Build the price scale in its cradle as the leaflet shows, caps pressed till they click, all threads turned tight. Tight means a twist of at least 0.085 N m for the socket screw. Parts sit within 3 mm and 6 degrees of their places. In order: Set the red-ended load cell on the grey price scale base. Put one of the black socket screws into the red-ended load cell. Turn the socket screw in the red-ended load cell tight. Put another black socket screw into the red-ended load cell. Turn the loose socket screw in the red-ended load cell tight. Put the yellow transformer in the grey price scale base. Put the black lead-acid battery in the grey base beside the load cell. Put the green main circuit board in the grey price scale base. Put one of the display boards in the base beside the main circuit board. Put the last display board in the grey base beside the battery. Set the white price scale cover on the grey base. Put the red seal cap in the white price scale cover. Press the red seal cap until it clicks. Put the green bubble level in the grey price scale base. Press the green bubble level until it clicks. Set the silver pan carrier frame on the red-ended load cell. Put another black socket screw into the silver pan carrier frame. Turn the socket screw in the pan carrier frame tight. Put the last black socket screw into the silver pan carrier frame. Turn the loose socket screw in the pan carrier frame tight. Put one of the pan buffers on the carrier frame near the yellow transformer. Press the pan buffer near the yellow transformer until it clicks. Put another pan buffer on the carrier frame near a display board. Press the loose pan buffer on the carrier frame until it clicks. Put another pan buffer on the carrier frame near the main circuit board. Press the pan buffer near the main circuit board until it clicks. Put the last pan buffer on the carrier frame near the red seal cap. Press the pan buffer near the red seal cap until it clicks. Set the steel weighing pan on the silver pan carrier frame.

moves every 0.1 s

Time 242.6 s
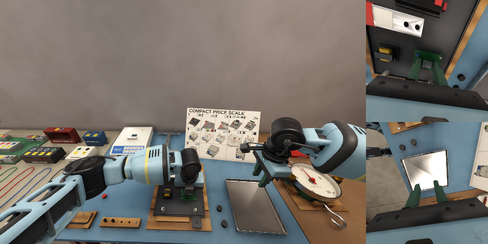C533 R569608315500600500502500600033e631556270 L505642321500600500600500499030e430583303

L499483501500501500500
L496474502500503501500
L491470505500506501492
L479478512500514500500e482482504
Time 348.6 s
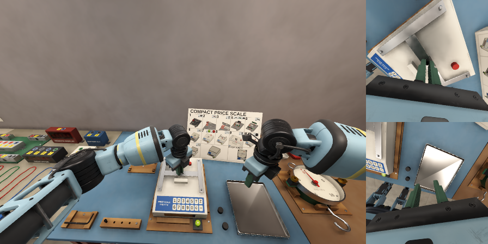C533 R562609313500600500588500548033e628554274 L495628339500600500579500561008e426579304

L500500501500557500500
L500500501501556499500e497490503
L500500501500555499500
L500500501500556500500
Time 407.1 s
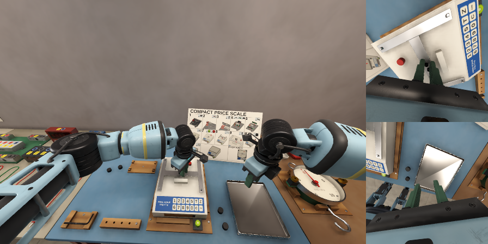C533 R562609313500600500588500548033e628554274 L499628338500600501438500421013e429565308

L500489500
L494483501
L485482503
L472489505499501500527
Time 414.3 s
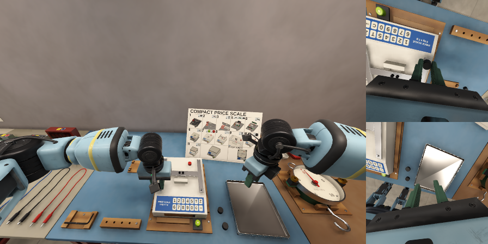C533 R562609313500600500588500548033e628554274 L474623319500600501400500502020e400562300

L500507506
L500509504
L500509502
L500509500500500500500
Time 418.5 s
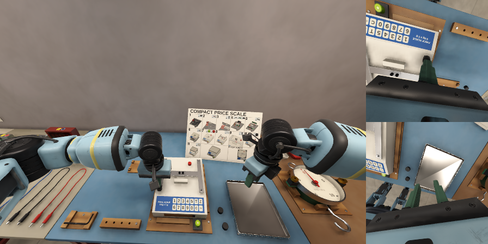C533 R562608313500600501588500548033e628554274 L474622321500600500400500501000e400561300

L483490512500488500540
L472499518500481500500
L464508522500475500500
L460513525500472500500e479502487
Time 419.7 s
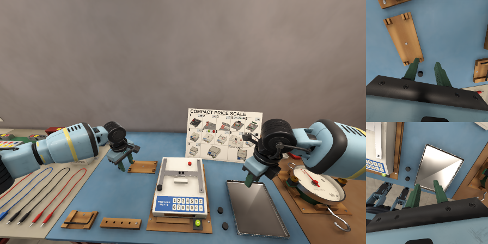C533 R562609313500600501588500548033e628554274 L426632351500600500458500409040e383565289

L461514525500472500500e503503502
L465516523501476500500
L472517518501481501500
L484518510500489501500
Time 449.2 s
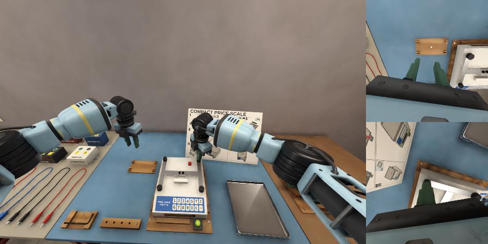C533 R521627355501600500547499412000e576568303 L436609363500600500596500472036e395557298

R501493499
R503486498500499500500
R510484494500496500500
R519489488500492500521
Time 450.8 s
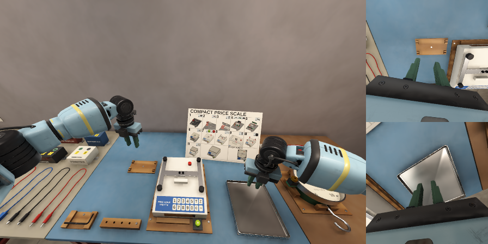C533 R577632321500600500594500467021e629566270 L436609363500600500596500472036e395556298

R543511474500484500500
R541511476500484500500
R536513479499486499500
R529515483500489499500
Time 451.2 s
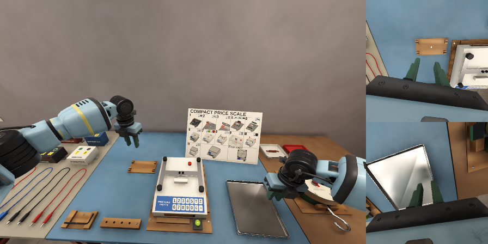C533 R594637312501600500599499489021e638564254 L436609363500600500596500472036e395556298

R517517490500494500500
R507516496500498500500
R502510499
hold
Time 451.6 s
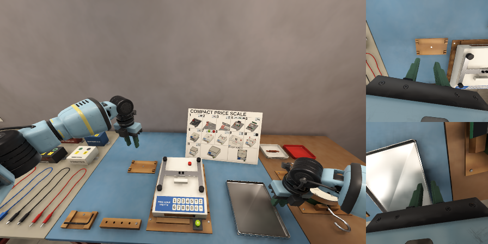C533 R597643309500600501600500493021e640565250 L436609363500600500596500472036e395556298

hold
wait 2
R499508501
R499515500
R499519499
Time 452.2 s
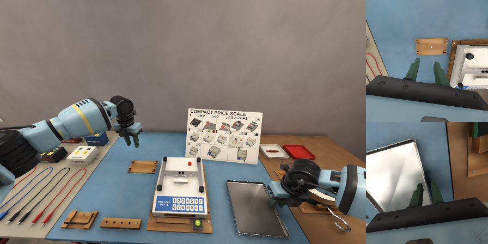C533 R597645310501600501600500493021e639566251 L436609363500600500596500472036e395556298

R499517500e497503505
R499511500
R500506500500500500479
hold
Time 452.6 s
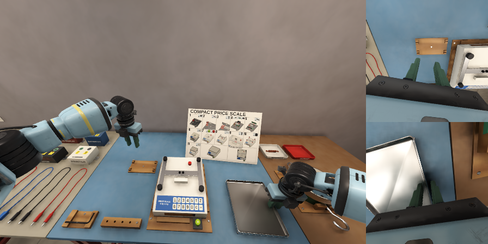C533 R597649310500600501600500493018e639567253 L436609363500600500596500472036e395557299

hold
hold
hold
hold
hold
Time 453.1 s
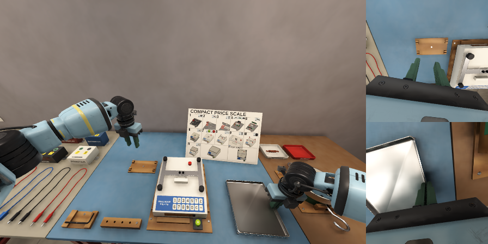C533 R597649310500600500600500493003e639567253 L436609363500600500596500472036e395557299

R501501500
R501496500
R501487500
R500478500
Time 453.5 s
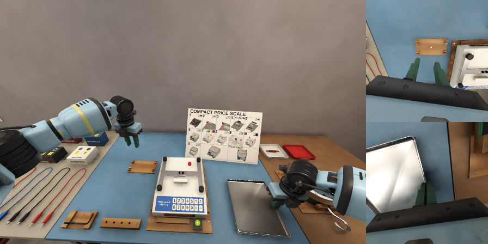C533 R597646310501600500600499492003e639566252 L436609363500600500596500472036e395556298

R499479499
R499484500
hold
R500497500
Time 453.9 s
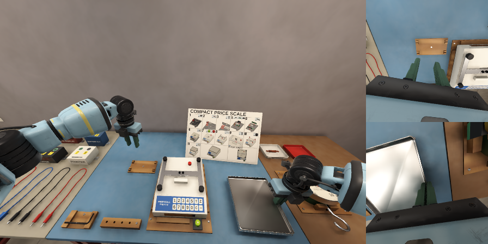C533 R597641310501600500600499492003e640564251 L436609363500600500596500472036e395556298

hold
hold
R499499500
R499499500500500502500
hold
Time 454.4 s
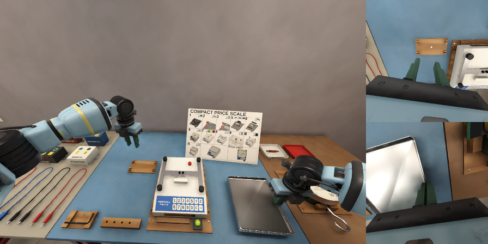C533 R597640310501600500600499493003e640564251 L436609363500600500596500472036e395556298

hold
R500492500
R500483500
R499470500
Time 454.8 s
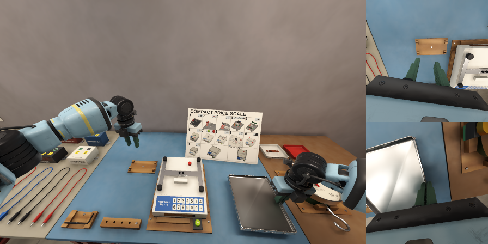C533 R597636310501600500600500493003e640563250 L436609363500600500596500472036e395556298

R498462500
R491463500500503501500
R481470501500508501500
R467481502500514501500
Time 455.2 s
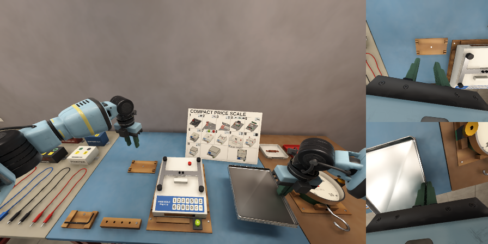C533 R591621310501600501599499484003e640559251 L436609363500600500596500472036e395556298

R456490502500519502500e488502529
R450495502500521502500e483503535
R448496502500522502500
R448495503501522502500
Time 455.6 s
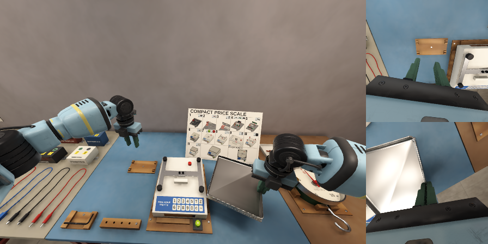C533 R570619311500600501588500453003e634561265 L436608363500600500596500472036e395556298

R448496502500523502500
R447495503500523502500
R447495503501523501500
R448496503501522501500
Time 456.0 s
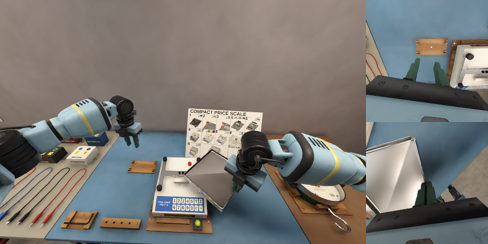C533 R547618312501600501567500426003e620564281 L436609363500600500596500472036e395556298

R449496502501522502500
R448495502501522502500
R449495503501522501500
R448495503501523501500
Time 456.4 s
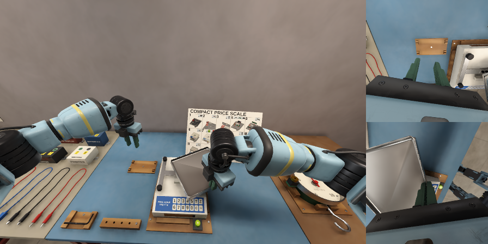C533 R528616313500600501543501410003e602567294 L436609363500600500596500472036e395556298

R448495503501523501500
R449495503502522501500
R450496502502521501500
R459503501502517501500
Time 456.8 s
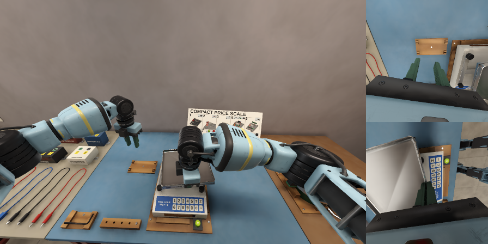C533 R503615315501600502506502400003e580568302 L436609363500600500596500472036e395556298

R470510502501513501500
R483514501501508501500
R493514501
R499509500
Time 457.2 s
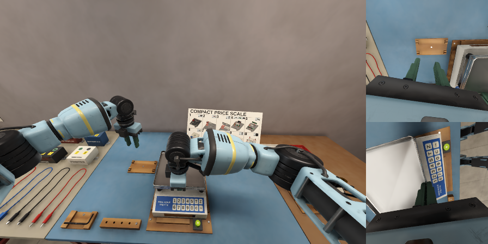C533 R497621315500600502497502400003e572571303 L436609363500600500596500472036e395556298

hold
hold
hold
R500499500502500500500
hold
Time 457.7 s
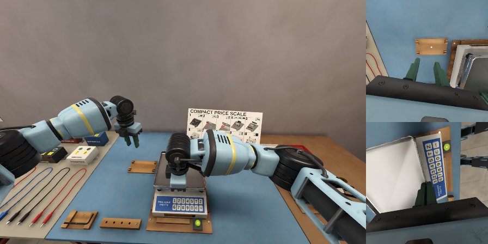C533 R497621315500600502497502400003e572572303 L436609363500600500596500472036e395556298

hold
R500499501501500499500
hold
hold
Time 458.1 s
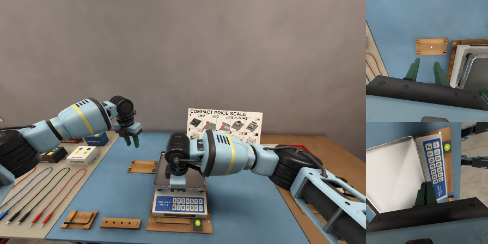C533 R497622315501600503497503400003e572572303 L436609363500600500596500472036e395556298

R501499500502501500500
R502500500
R502503501
R501505501501500499500
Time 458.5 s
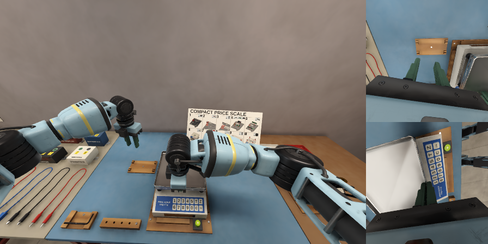C533 R497622315501600504496504400003e572572303 L436609363500600500596500472036e395556298

R500506500
R499506499
R500506500
R501505500
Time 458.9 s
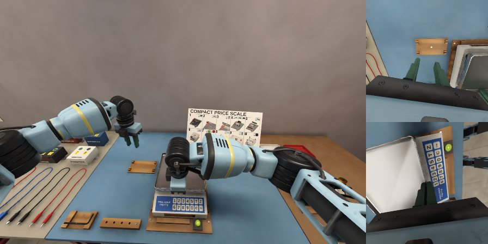C533 R497625315502600504496504400003e572573302 L436609363500600500596500472036e395556298

hold
R500500501
hold
hold
R500501500
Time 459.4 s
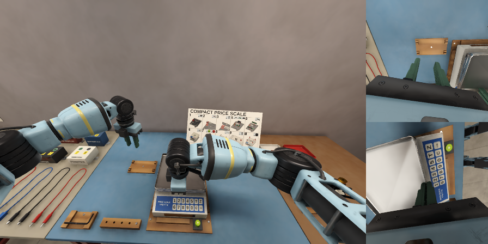C533 R497626315501600503496504400003e572574302 L436609363500600500596500472036e395556298

R500503500500500500510
hold
hold
hold
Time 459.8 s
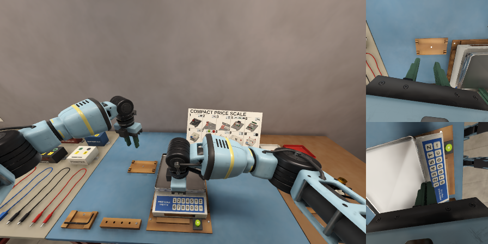C533 R497626315501600503496503400004e572574302 L436609363500600500596500472036e395556298

hold
hold
R500502501
R500496501
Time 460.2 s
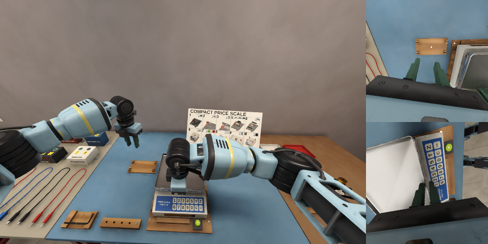C533 R497626315501600503496503400012e572574302 L436609363500600500596500472036e395557298

R501488500
R502474497
R506464494
R511460488e511476503
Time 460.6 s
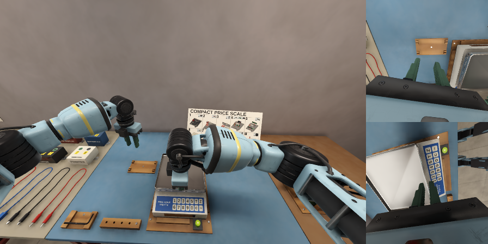C533 R499614313501600504496504400013e573569303 L436609363500600500596500472036e395556298

R517461482e517467502
R521463478e521465500
R522465476e522463498
R521468476e520468497
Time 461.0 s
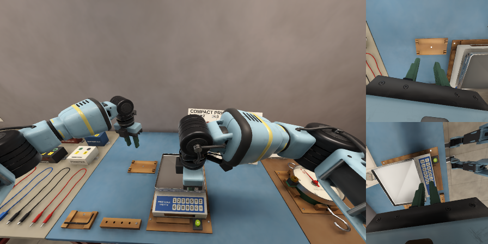C533 R507600305501600504496504400013e582554304 L436609363500600500596500472036e395556298

R519472479
R516483483
R512495488
R506506493
